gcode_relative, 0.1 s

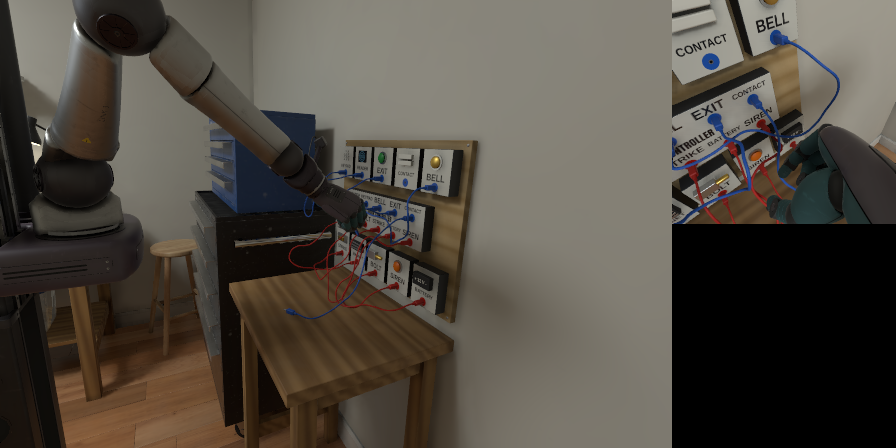R 617 -89 274, 48 46 -74, 61 -79 -10, 10, tips 14 29 125, 15 65 125, 6 43 72, -10 41 65, -22 39 59. Base. Camera 200 -785 456, 46 86 -23, 89 -46 4

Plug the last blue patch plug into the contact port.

G91 G1 X-8.5 Y4.2 Z-6.8 A-0.1 B-0.3 C3.6 S10.5
M100 (middle) 0.4 -0.2 1.5
